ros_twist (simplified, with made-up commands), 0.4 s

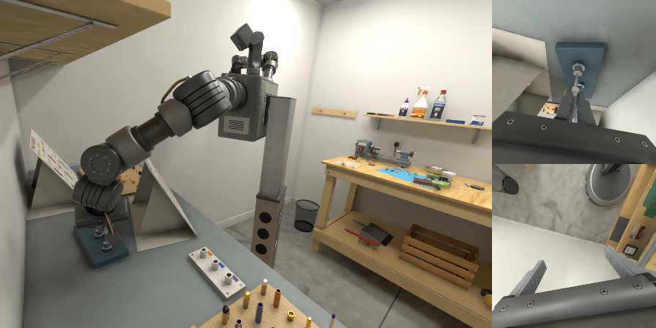R 359 -529 1316, 0 0 -100, 0 100 0, 110. L 230 666 957, 48 -40 -78, 63 77 0, 12. Base. Camera -301 1072 1341, 29 -92 -28, -94 -33 9

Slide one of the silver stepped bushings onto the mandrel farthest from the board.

right_twist: {linear: {x: 0.000, y: 0.000, z: 0.000}, angular: {x: 0.00, y: 0.00, z: 0.00}}
right_gripper: {position: 0.110}
left_twist: {linear: {x: 0.000, y: 0.000, z: -0.060}, angular: {x: 0.01, y: 0.00, z: 0.01}}
left_gripper: {position: 0.009}
cmd_vel: {linear: {x: 0.000, y: 0.000}, angular: {z: 0.000}}
